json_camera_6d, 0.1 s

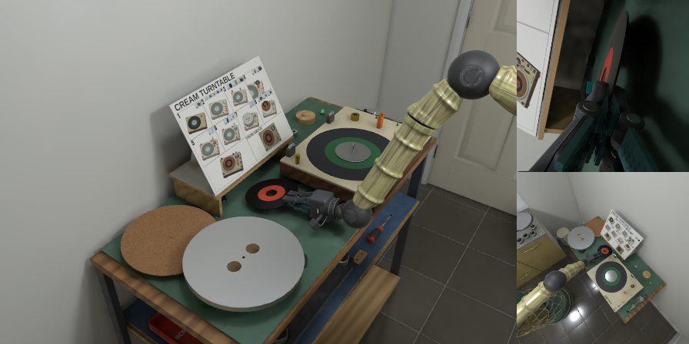R 102 84 1529, -78 -15 60, 20 85 48, 1. Base. Camera 1042, -1 -80 -60
{"arm": {"position": [0.102, 0.084, 1.529], "rotation": [0.586, -0.500, 0.637, 0.202, 0.852, 0.483], "gripper": 0.001}, "base": [0.000, 0.000, 0.000]}

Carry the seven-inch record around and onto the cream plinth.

{"arm": {"position": [0.119, 0.094, 1.518], "rotation": [0.588, -0.495, 0.640, 0.211, 0.857, 0.469], "gripper": 0.000}, "base": [0.000, 0.000, 0.000]}
